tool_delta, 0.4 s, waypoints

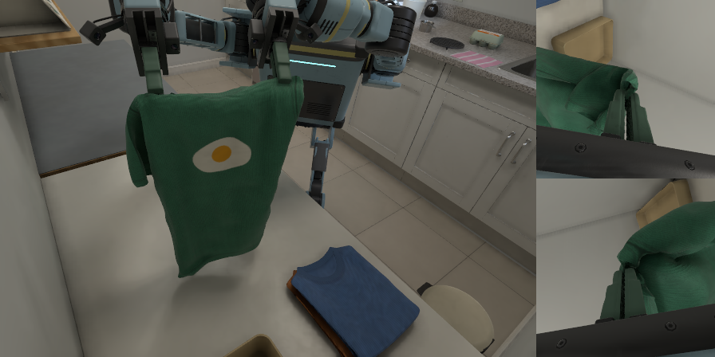R -147 205 428, 27 42 -87, -13 91 40, 2. L 37 207 489, 14 42 -90, 14 -91 -40, 5. Base. Camera 626, 4 65 76, 100 -6 0

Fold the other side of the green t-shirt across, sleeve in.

R500500500500500500498 L500500500500500500495 B500500500
